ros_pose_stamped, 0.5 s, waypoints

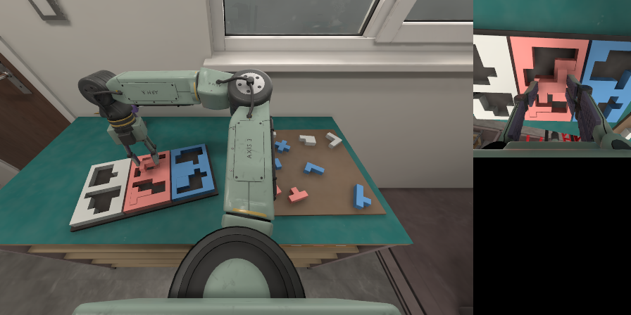R 586 320 83, -11 -4 -99, 31 -95 0, 49. Base. Head 0 50. Camera 233 0 517, 64 0 -77, 0 -100 0
pose: {position: {x: 0.5864, y: 0.3203, z: 0.0832}, orientation: {x: 0.986, y: 0.156, z: -0.059, w: 0.010}}
gripper: {position: 0.0494}
base: {forward: 0.0000, left: 0.0000, turn_left: 0.000}
head: {pan: 0.001, tilt: 0.875}

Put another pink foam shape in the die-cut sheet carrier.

pose: {position: {x: 0.5851, y: 0.3532, z: 0.0728}, orientation: {x: 0.988, y: 0.140, z: -0.059, w: 0.005}}
gripper: {position: 0.0489}
base: {forward: 0.0001, left: 0.0002, turn_left: 0.000}
head: {pan: 0.003, tilt: 0.873}
